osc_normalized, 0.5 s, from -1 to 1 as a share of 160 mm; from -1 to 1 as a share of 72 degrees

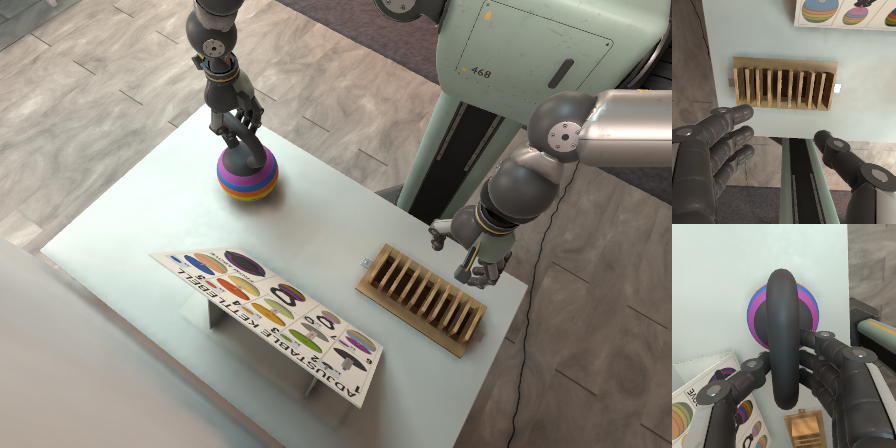R 336 -471 229, -2 -1 -100, -95 30 2, 20, tips 0 -18 147, 23 20 148, 0 19 148, -23 18 149. L 435 32 274, 0 1 -100, -19 -98 -1, 60, tips 0 40 145, 23 -38 146, 0 -38 146, -23 -37 146. Base. Camera 761 -92 899, -42 -13 -90, -41 91 6

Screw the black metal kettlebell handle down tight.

[0.005, -0.007, 0.000, -0.010, -0.012, -0.772, 0.92, 0.000, 0.000, 0.000, 0.000, 0.000, 0.000, 0.000, 0.000, 0.000, 0.000, 0.000, 0.000, 0.000, 0.000, 0.000, 0.000, 0.000, 0.000, 0.04, 0.000, 0.000, 0.000, 0.000, 0.000, 0.000, 0.000, 0.000, 0.000, 0.000, 0.000, 0.000, 0.000, 0.000, 0.000]
